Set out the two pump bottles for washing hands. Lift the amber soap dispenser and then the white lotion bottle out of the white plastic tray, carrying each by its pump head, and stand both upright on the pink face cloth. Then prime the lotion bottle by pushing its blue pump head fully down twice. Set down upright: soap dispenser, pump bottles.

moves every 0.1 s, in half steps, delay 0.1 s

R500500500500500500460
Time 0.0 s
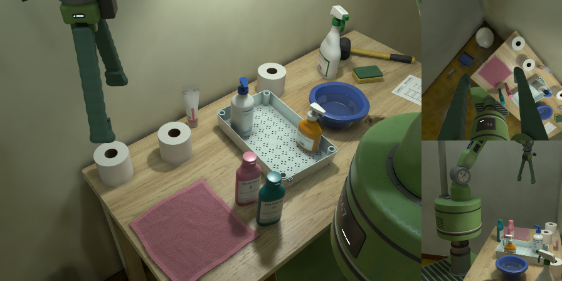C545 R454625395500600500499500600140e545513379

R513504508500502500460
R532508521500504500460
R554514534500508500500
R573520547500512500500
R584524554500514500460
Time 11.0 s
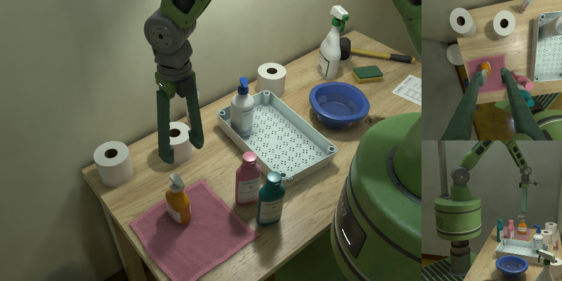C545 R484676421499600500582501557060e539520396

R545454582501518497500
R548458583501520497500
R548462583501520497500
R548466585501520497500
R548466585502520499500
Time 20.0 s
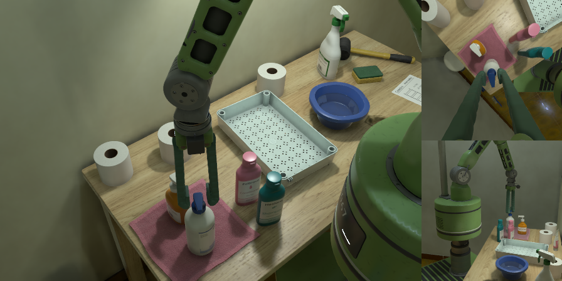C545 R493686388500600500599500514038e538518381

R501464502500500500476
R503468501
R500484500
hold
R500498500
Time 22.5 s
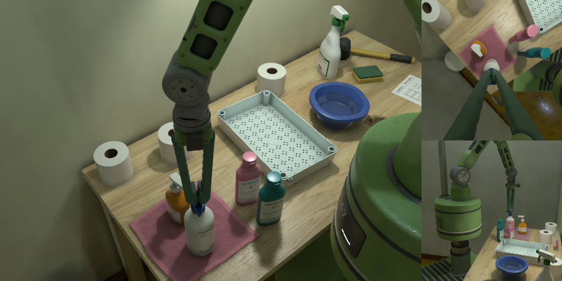C545 R492683389500600500599500514000e539517380

R502480499
hold
R500508500
R500526500
R498534501
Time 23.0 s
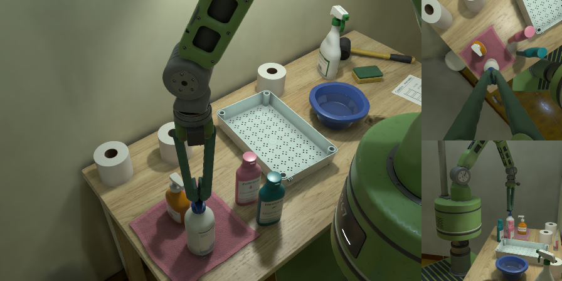C545 R493681388500600500599500514000e542515380

R500534500
R502536499
R502536499
R502536499
hold
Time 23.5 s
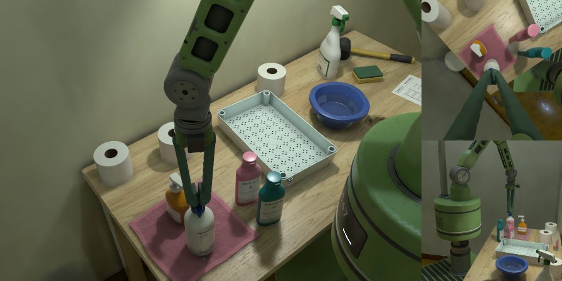C545 R493685389500600500599500514000e538518381

hold
hold
R502516499
R502494499500500500540
R502460499500500500540
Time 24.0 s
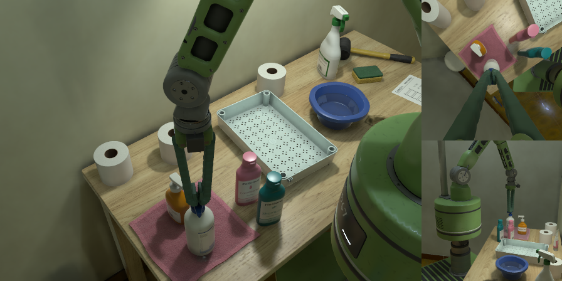C545 R492684389500600500599500514000e539517381

R502432499500500500540
R502418499500500500540
R500416500499500498540
R500434500499500498539
R498456501
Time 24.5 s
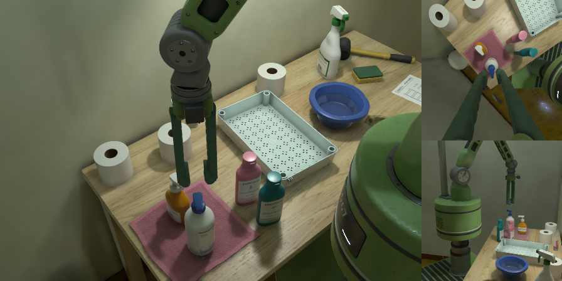C545 R493664388500600500599500514035e552508378

R500478500
hold
R500500500
hold
hold
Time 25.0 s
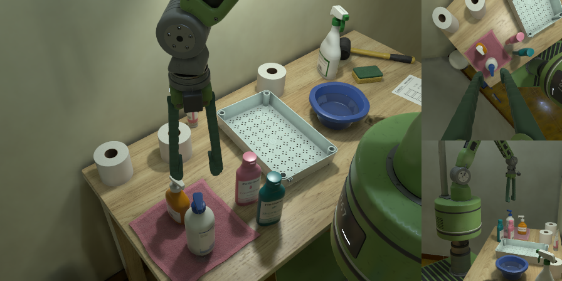C545 R493660388500600500599500514060e556506377

hold
hold
hold
hold
hold
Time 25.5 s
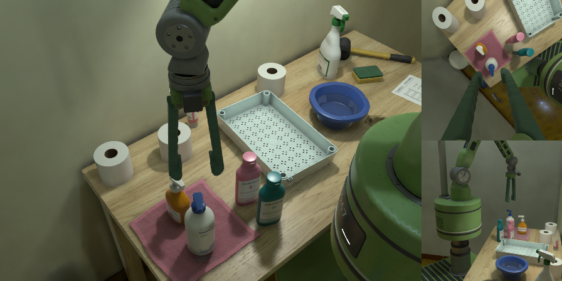C545 R493660388500600500599500514060e556506377

hold
hold
hold
hold
hold
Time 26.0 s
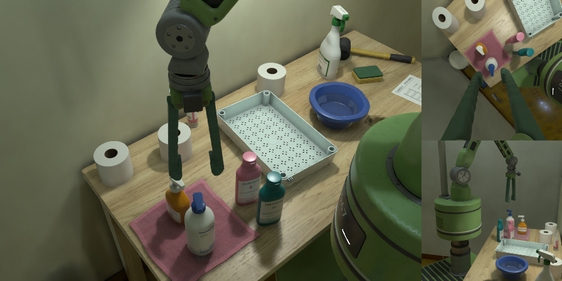C545 R493660388500600500599500514060e556506377

hold
hold
hold
hold
hold
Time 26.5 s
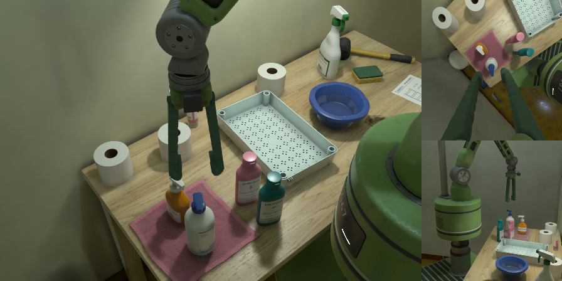C545 R493660388500600500599500514060e556506377

hold
hold
hold
hold
hold
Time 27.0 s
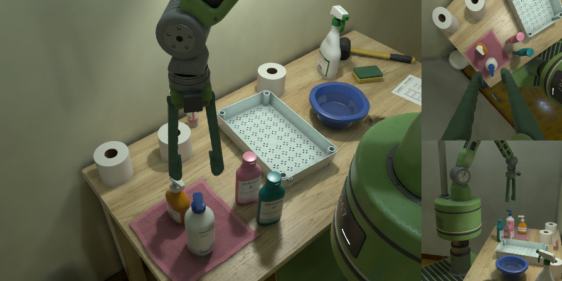C545 R493660388500600500599500514060e556506377

hold
hold
hold
hold
hold
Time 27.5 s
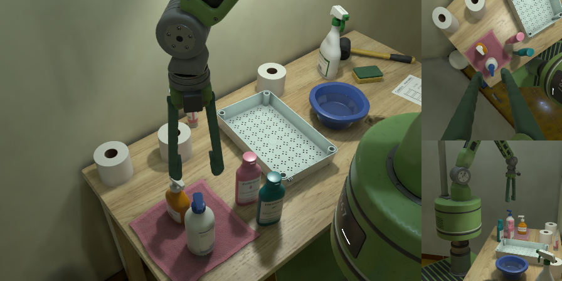C545 R493660388500600500599500514060e556506377

done
